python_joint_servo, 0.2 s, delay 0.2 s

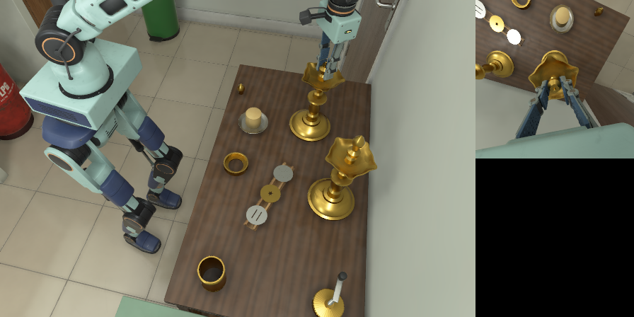R joints -21 54 1 46 -1 79 160, 650 240 257, 1 1 -100, -66 75 0, 28. Torso joints 404. Base. Camera 676 -526 932, -19 51 -84, 94 34 -1
arm.servo_j([-0.364, 0.939, 0.014, 0.806, -0.010, 1.385, 2.795])
arm.gripper.move(0.028)
torso.move(0.404)
base.move(0.000, 0.000, 0.000)

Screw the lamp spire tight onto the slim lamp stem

arm.servo_j([-0.337, 0.939, 0.078, 0.811, -0.059, 1.384, 2.423])
arm.gripper.move(0.044)
